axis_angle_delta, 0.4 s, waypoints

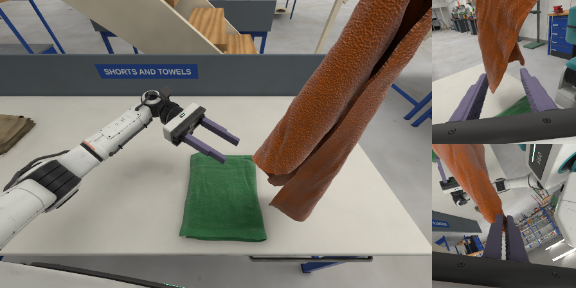R 356 -151 1406, -15 83 -53, -79 21 57, 7. L 442 24 1006, -39 -90 -17, -92 40 0, 60. Base. Head 9 49. Camera 147 12 1360, 65 10 -75, 15 -99 0

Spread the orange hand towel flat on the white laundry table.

right position: 0.0 0.0 0.0; rotation: 0.20 0.18 -0.96 0.8; gripper: 0.7
left rotation: 0.08 -0.07 0.99 0.7
base: 0.0 0.0 0.0
